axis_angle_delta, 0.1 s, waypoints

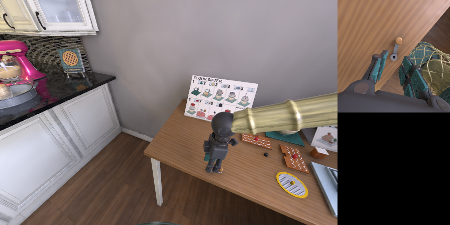R 502 -15 886, 1 0 -100, -96 -29 -1, 40. Base. Camera 131 34 1397, 75 32 -58, 39 -92 0

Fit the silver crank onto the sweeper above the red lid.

position: -0.1 -0.1 -2.6
base: 0.1 0.0 0.0
